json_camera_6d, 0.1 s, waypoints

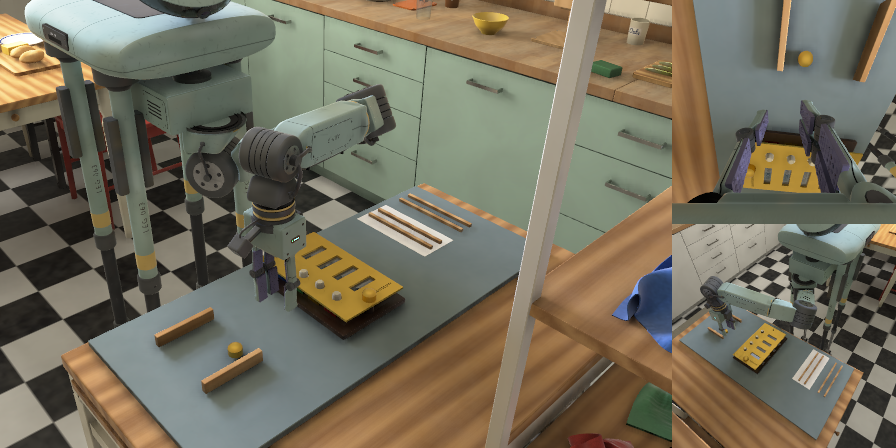R -93 111 1066, 0 85 53, -76 -34 55, 41. Base. Camera 770, 1 -85 -53
{"arm": {"position": [-0.093, 0.111, 1.066], "rotation": [-0.646, 0.399, -0.650, -0.763, -0.343, 0.548], "gripper": 0.041}, "base": [0.000, 0.000, 0.000]}

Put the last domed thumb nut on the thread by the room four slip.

{"arm": {"position": [-0.138, 0.125, 1.053], "rotation": [-0.330, 0.489, -0.808, -0.944, -0.184, 0.274], "gripper": 0.041}, "base": [0.000, 0.000, 0.000]}
